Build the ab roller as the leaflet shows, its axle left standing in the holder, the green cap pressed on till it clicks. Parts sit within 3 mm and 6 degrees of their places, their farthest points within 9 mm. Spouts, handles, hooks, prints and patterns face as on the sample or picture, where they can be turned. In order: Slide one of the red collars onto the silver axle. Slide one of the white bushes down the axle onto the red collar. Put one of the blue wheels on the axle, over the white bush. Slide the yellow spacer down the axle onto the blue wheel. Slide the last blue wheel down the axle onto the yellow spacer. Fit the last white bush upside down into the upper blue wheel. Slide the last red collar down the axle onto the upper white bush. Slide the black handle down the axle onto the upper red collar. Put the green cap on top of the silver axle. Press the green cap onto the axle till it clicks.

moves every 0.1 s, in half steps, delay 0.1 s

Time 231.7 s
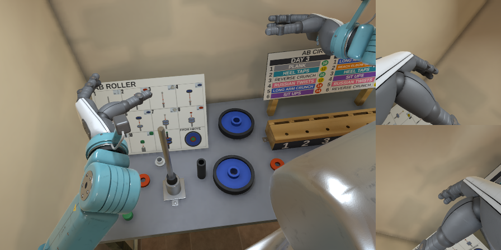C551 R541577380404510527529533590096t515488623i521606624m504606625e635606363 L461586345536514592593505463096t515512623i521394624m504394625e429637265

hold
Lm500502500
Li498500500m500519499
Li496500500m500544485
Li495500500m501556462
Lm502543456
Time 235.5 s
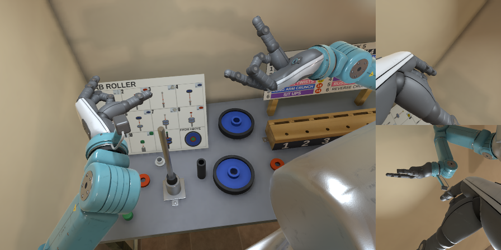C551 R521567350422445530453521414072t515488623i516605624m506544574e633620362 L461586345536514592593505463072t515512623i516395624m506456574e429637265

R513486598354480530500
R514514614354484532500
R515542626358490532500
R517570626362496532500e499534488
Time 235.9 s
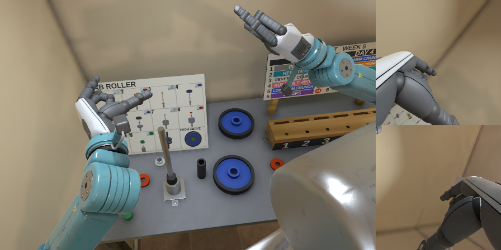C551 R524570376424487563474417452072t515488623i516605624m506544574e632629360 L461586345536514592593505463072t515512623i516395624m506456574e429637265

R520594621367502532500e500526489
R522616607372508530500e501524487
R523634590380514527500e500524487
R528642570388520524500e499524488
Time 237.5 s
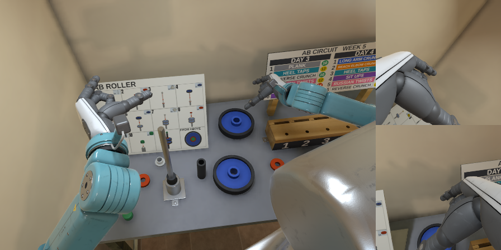C551 R544650402434571526537500593072t515488623i516605624m506544574e633642353 L461586345536514592593505463072t515512623i516395624m506456574e429637265

hold
hold
L497512527489498504500
L492524556477496507500
L485528572467496509500
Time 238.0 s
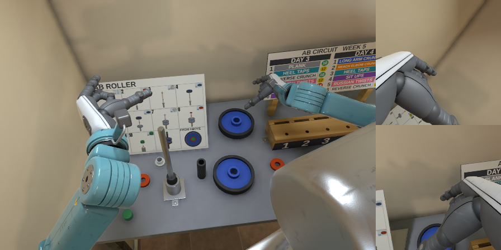C551 R544650402434571526537500593072t515488623i516605624m506544574e633642353 L460589351535522591593504464072t515512623i516395624m506456574e430635269

R500500500 L476530577465494510500
L467532577462496511500
L460534578462498511500
L452532581462500511500e510454542
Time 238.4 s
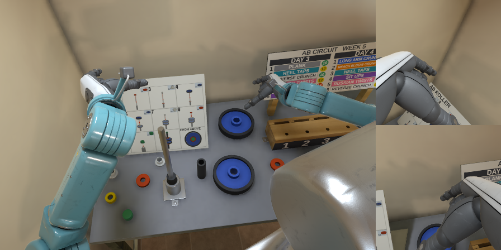C551 R544650402434571526537500593072t515488623i516605624m506544574e633642353 L453596367530549582594502465072t515512623i516395624m506456574e432627279

L450530581464500512500e513450543
L456526572469500510500e518454543
L466520561474500508500
L480510535485498504500
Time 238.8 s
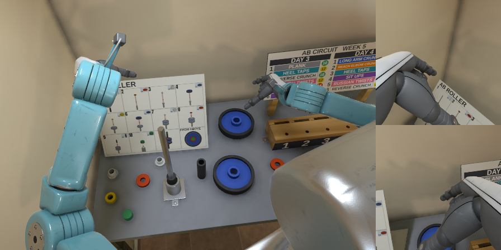C551 R543650402434571526537500593072t515488623i516605624m506544574e633642353 L445602381526567569594500465072t515512623i516395624m506456574e434619286

L492504512
hold
hold
R515518487497506497500t500503501i500492502
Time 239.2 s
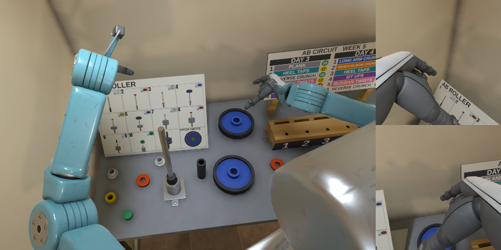C551 R543650402434571526537500593072t515488623i516605624m506544574e633642353 L443603384525571566594500465072t515512623i516395624m506456574e436616290

R532540473493512492500t500508501i500490501
R544556461491518487500t500511501
R549566454488522483500t500505501i500493501
R550570452486526483500t500515502i500483501m500500497
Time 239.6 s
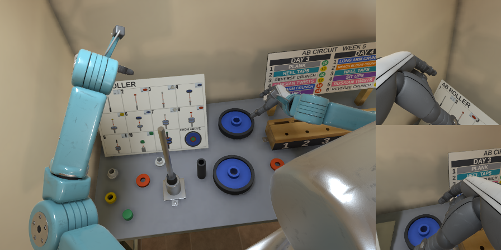C551 R552661394444578529548502588057t515497624i516595625m506544574e636645349 L443603384525571566594500465072t515512623i516395624m506456574e436617289

R552572453486526483500t500502500i500498500m500499500e506518481
R553572452486524483500i500504499e508516482
R553572452486524483500m500500502e507518479
R552572453486524483500t500497499
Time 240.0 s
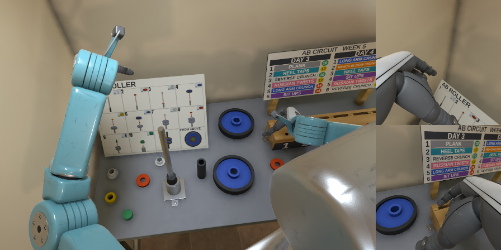C551 R564677384459587529564504577053t515500625i515593625m506543574e639649344 L443603384525571566594500465072t515512623i516395624m506456574e436617290

R549572454485522480500
R548574458485522480500
R543574464484522482500 L500500500
R531562475488518483500
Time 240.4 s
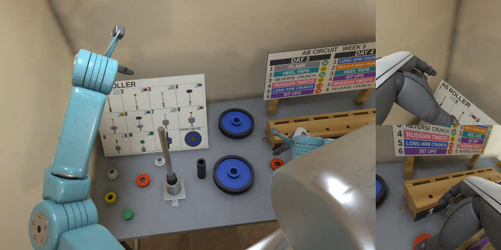C551 R575693375476594525576502565055t515499624i516594625m506544575e639654339 L443603384525571566594500465072t515512623i516395624m506456574e436617290

R517546486491514487500
R507524494
R503508499
hold
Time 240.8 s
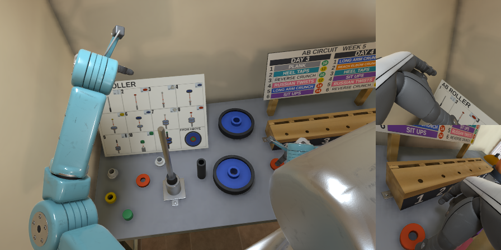C551 R578699373483596522580500560055t515499624i516594625m506544575e637656337 L443603384525571566594500465072t515512623i516395624m506456574e436617290

hold
R493514501498500499500t500504500i500496500e491502505
R487532500497500497500t500506500i500494500e483510503
R482548501495500496500t500506500i500494500e475518497
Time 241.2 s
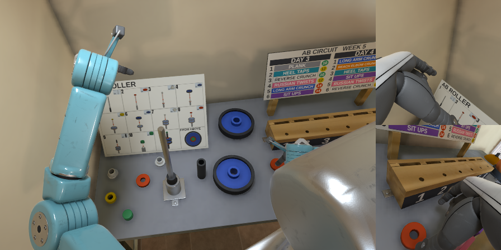C551 R577702373484597521580500560051t515502624i516591625m506544575e635657337 L443603384525571566594500465072t515512623i516395624m506456574e436617290

R481554502495500498500t500506500i500494500e474520495
R483554503495500498500t500506500i500494500e476516494
R487546505t500505500i500494500e480514495
R493532506t500505500i500494500
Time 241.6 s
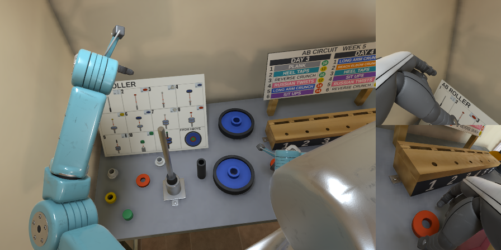C551 R573713374486597518580500560040t515508624i516584625m506544575e630661336 L443603384525570567594500465072t515512623i516395624m506456574e436616290

R497522503t500505500i500495500
R499510502i500495500
Rt500504500i500495500
Rt500504500i500495500
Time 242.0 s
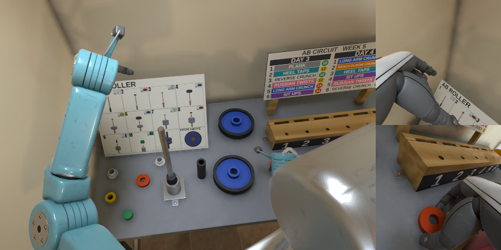C551 R573716374486597518580500560034t515512624i516579625m506544575e629662336 L443603384525570567594500465072t515512623i516395624m506456574e436617290

Rt500504500i500495500
Rt500503500i500498500m500500499
Rt500510499i500491499m500500497
R500502500t501517498i501485497
Rt501518497i502483496m500500497
Rt501520497i502481496m500500497
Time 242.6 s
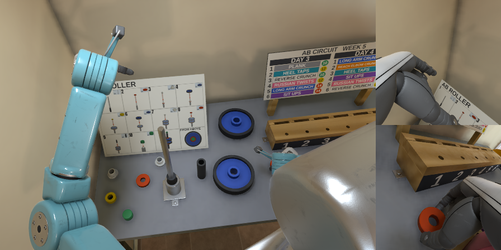C551 R573716374486597518580500560029t515515624i515575625m506544571e629662336 L443603384525570567594500465072t515512623i516395624m506456574e436617290

Rm500500497
Rm500500497
Rm500500497
R500498500
R495488502501492498500m500500497
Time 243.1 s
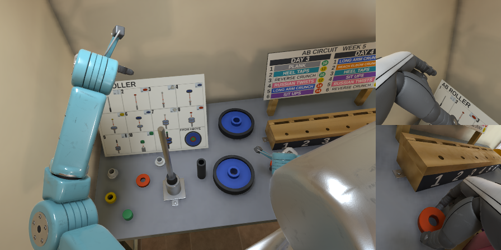C551 R573716374486597518580501560029t515515624i515575625m506544568e630662336 L443603384525571566594500465072t515512623i516395624m506456574e436617290

R489474506500484500500
R477458507500474500500m500500497
R467448509500466500500
R456440511500460500500
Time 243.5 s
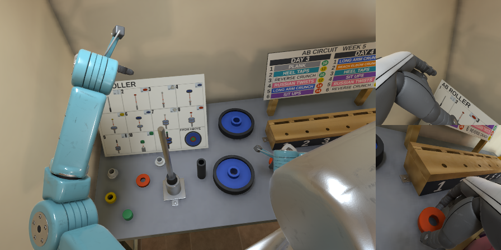C551 R569710375484598515570500571029t515515624i515575625m506544565e631659339 L443603384525571566594500465072t515512623i516395624m506456574e436617290

R447436511500460500500m500501498e491474535
R439430509500460500500
R432424509500460500500
R427420506499462502500
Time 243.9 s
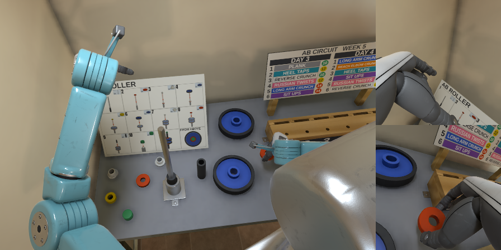C551 R559697377481598511550500587030t515515624i515575625m506545563e628655345 L443603384525570567594500465072t515512623i516395624m506456574e436616290

R426418504499462502500
R424418498500462500500e451474541
R423416496500462500500
R424416494500462500500
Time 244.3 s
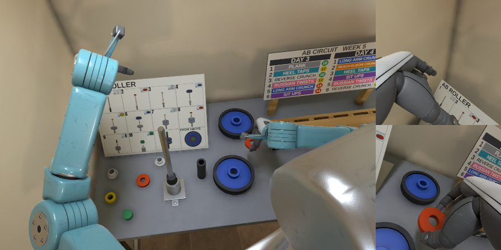C551 R543680377478598505523500597030t515515624i515575625m506545562e619651353 L443603384525571566594500465072t515512623i516395624m506456574e436617290

R425418492499462502500
R424418488499462502500
R423418485500462500500
R424418483500460500500e435454527
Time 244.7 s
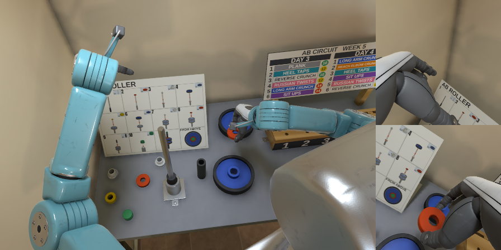C551 R525660375478598498491500600030t515515624i515575625m506545562e602642361 L443603384525571566594500465072t515512623i516395624m506456574e436617290

R423418480499460502500e436450524
R425420477499462502500e435450517
R426422475499462502500
R427424473499460502500
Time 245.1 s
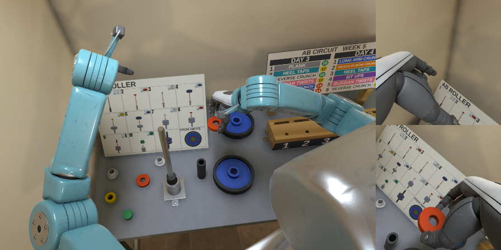C551 R510645371479597492466501594030t515515624i515575625m506545562e591634365 L443603384525571566594500465072t515512623i516395624m506456574e436616290

R425426472500460500500
R425430472500462500500e442438502
R429436472501464503500e460422506
R443448476501470503500e472426505
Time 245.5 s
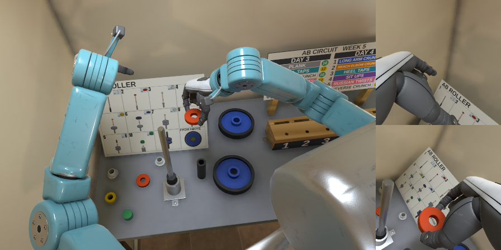C551 R494629364483598486440501580030t515515624i515575625m506545562e577622366 L443603384525571566594500465072t515512623i516395624m506456574e436617290

R459462484499478502500e477452498
R477482492499486502500t500519496
R492494499
hold
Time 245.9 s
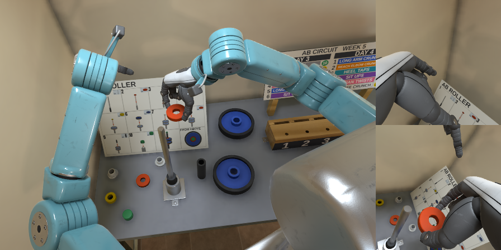C551 R485620360485597483427501568030t515515624i515575625m506545562e572611366 L443603384525570567594500465072t515512623i516395624m506456574e436616290

hold
R485504489 L493532497499506502500t500495501i499505501
R469506477 L485566493499510502500t500489501i499511501
R459506470 L478592490497516501500t500489501i500511501
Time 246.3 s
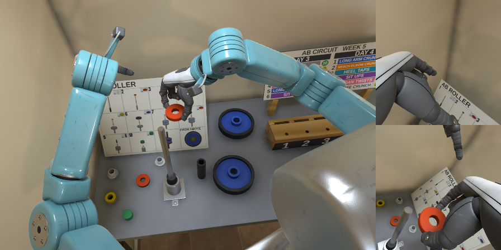C551 R484621360485597483427500568029t514515624i515575625m506545562e571611365 L443605384525571566593500464070t515511623i516396624m506456574e436618288

R459506470 L479602488497522501500t500487500i500512500
R469508477 L483610488497526503500t500488500i500513500e482552439
R479508484 L488612488497528503500t500487500i500513500e485546441
R491512491 L490614489497528503500t500495500i500504500e493544448
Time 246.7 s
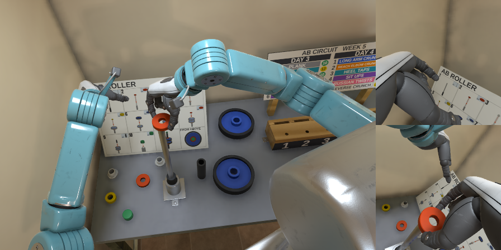C551 R476622354485597483427500568029t514515624i515575625m506545562e564610362 L439627381534573560587501450047t515496624i515412625m506456574e432630278

R497518497 L493614492498526504500t500484499i501514499m500500498e498540455
R502520501 L497614492498526504500t500497500i500503500m500501500
R502522501 L501612492497524503500t500497500m500500501
R500522500497500501500 L503612493497522503500m500500501
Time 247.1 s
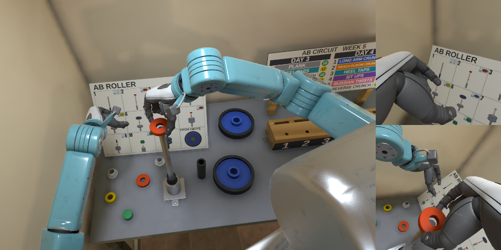C551 R474625353485597483427500568029t514515624i515575625m506545562e563612361 L438651379543575551575502434027t515483624i516425625m506456573e431638268

R500522500497500503500 L507612494497522503500
R503520503489500510500 L513612495497522503500
R505514504481500518500 L519612498497520503500
R504514506477500522500 L528608502496520505500
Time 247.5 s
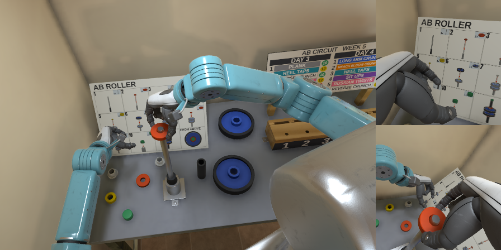C551 R475630353480595477427500568029t514515624i515575625m506545562e567620362 L440679377550577540561501421031t515485624i515421625m506456574e436646266

R504514506474500523500 L536602503496522505500
R505516504473500525500 L537580506496522505500
R505516504476500524500 L533556509497518503500
R503526503485500513500 L521528507499512502500
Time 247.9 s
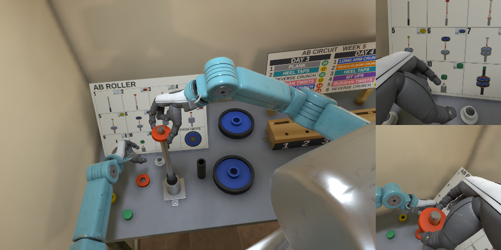C551 R475633353466586462427500568029t514515624i515575625m506545562e573628362 L446697377553579530550500413031t515485624i515421625m506456574e440650270

R500538500497500501500
R497560497511500490500
R495580496519500482500e498510495
R499596497515500487500e504524491
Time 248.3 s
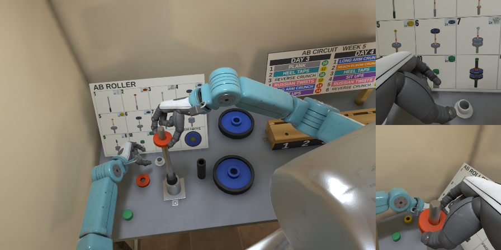C551 R475643353465585462427500568029t514515624i515575625m506545562e576635360 L449701378554580527545500411031t515485624i515421625m506456574e442651272

R500602500e516542485
R502608501
R500608500
R501608498
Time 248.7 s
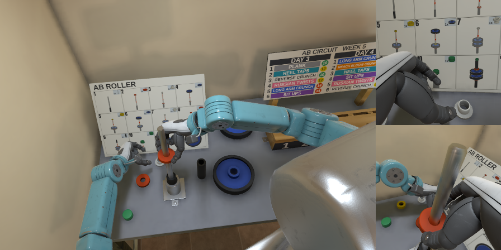C551 R475665353468588465427500568029t514515624i515575625m506545562e579645356 L449700378554580527545500411031t515485624i515421625m506456574e442651272

R500602500
R500582500
R500562500
R500542500
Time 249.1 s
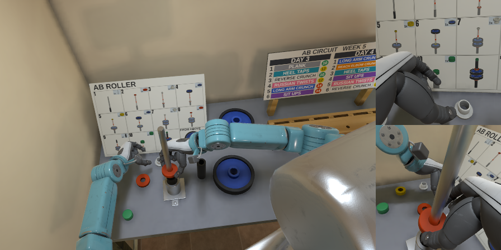C551 R475685353468588465427500568029t514515624i515575625m506545562e581652351 L449700378554580527545500411031t515485624i515421625m506456574e442651272

R500528500
R500514500e500500500
hold
hold
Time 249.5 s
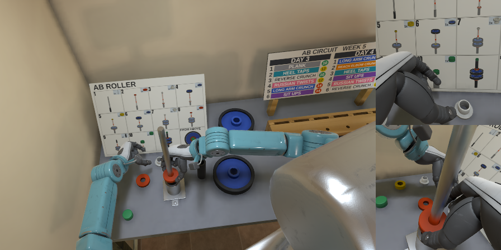C551 R475690353468588466427500568029t514515624i515575625m506545562e582653351 L449700378554580527545500411031t515485624i515421625m506456574e442651272

hold
R500500500t501510499i501490499
R500498500t499500500i500499500
Rt500499500i500501500
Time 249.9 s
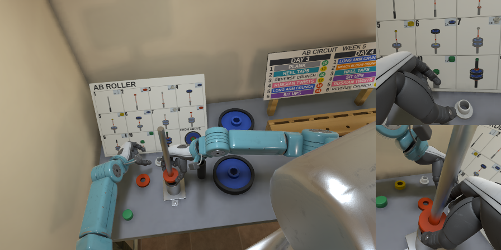C551 R475690353468588466427500568030t514515624i515575625m506545562e582653351 L449700378554580527545500411031t515485624i515421625m506456574e442651272

Rt500498500i500501500
Rt500498500i500502500
R504498502t500498500i500502500
R512488512t500495500i500507500m500499504
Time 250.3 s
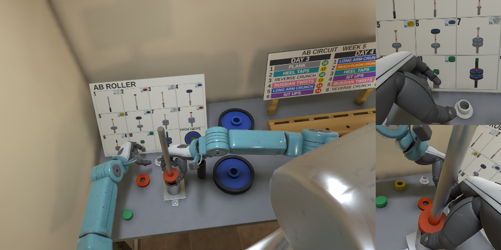C551 R475690353468588465427500568034t514512624i515578625m506545562e582653351 L449700378554580527545500411031t515485624i515421625m506456574e442651272

R525478527t501497500m500499506
R546466549
R559458564m500500506
R554462560m500500506
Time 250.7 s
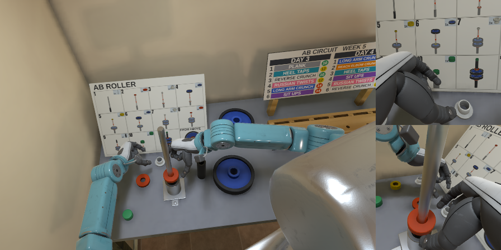C551 R480685359468588466427500568039t515509624i515584625m506544567e587651354 L449700378554580527545500411031t515485624i515421625m506456574e442651272

R541470545m500500505
R522482525m500500503
hold
Rm500500501
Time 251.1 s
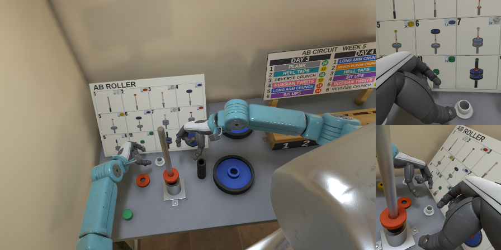C551 R489679368468588465427500568040t515509624i515584625m506544573e595647358 L449700378554580527545500411031t515485624i515421625m506456574e442651272

hold
L502502501t500497500i500503500
L510512502t500494500i500505500
L520526505
L529538509t500495500i500505500e518510515
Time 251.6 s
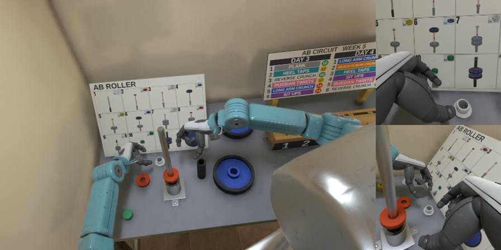C551 R489679369468588465427500568040t515509624i515584625m506544574e595647358 L450702378554580527545500411026t515482624i515424625m506456574e443651272

L533544510t500496500i500504500
L532542512t500496500i500504500
L526538510t500496500i500504500
L518528508t500496500i500504500
